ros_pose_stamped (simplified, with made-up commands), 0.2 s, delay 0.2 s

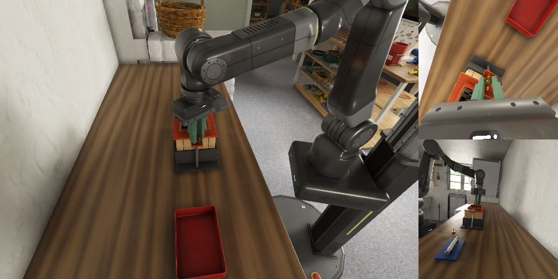R 529 197 133, 0 0 -100, 61 79 0, 16. Base. Camera 435 614 502, 11 -74 -67, -98 -17 3
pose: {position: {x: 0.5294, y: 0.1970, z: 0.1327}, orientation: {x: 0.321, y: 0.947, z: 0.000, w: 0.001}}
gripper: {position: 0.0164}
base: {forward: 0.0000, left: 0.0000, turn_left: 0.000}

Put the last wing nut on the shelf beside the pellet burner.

pose: {position: {x: 0.5286, y: 0.1971, z: 0.1356}, orientation: {x: 0.321, y: 0.947, z: 0.000, w: 0.002}}
gripper: {position: 0.0000}
